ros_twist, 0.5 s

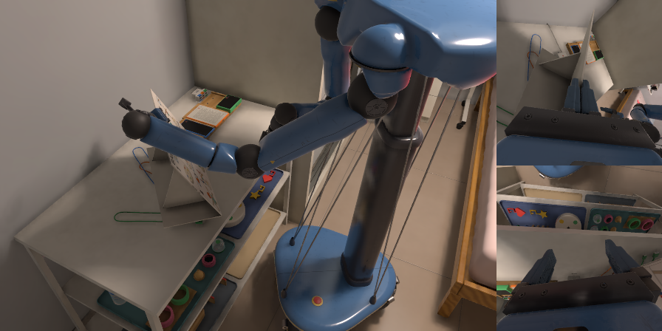R 301 -101 93, 30 -8 -95, 26 97 0, 94. L 641 -35 320, -10 -81 -58, -82 -27 51, 7. Base. Camera 410 1002 1054, -3 -74 -67, -100 5 -1

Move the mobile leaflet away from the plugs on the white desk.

right_twist: {linear: {x: 0.000, y: 0.000, z: 0.000}, angular: {x: 0.00, y: 0.00, z: 0.00}}
right_gripper: {position: 0.094}
left_twist: {linear: {x: 0.114, y: 0.194, z: 0.000}, angular: {x: 0.00, y: 0.04, z: 0.54}}
left_gripper: {position: 0.000}
cmd_vel: {linear: {x: 0.000, y: 0.000}, angular: {z: 0.000}}
